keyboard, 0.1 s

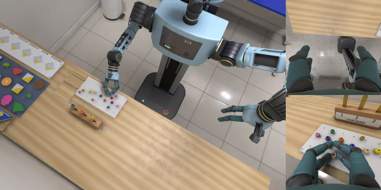R -137 1050 434, -11 54 -83, -99 0 13, 0, tips 19 -7 130, 19 6 130, -19 15 131, -19 -13 131. L 388 623 148, 0 100 0, -89 0 46, 112, tips 19 66 131, 19 -66 131, -19 -66 131, -19 66 131. Base. Camera 1078, 6 93 37, 100 -6 0

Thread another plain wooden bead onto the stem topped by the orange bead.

R> r2
